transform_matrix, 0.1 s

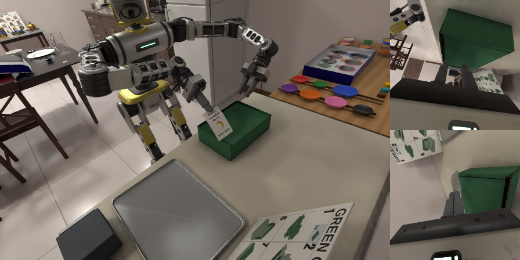R 514 -21 182, 81 1 -59, -59 -1 -81, 0. L 498 200 145, -1 -71 -71, 100 -1 -1, 30. Base. Camera 974 -435 604, -62 45 -64, 65 75 -10
right matrix: 0.015 -0.587 0.809 0.514 -1.000 -0.006 0.015 -0.021 -0.004 -0.809 -0.587 0.182; gripper: 0.000
left matrix: -0.001 1.000 -0.011 0.498 0.707 -0.007 -0.707 0.200 -0.707 -0.008 -0.707 0.145; gripper: 0.030
base: 0.000 0.000 0.000

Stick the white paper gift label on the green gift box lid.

right matrix: 0.016 -0.586 0.810 0.509 -1.000 -0.006 0.016 0.030 -0.004 -0.810 -0.586 0.182
left matrix: -0.006 1.000 0.003 0.527 0.706 0.006 -0.708 0.196 -0.708 -0.002 -0.706 0.144
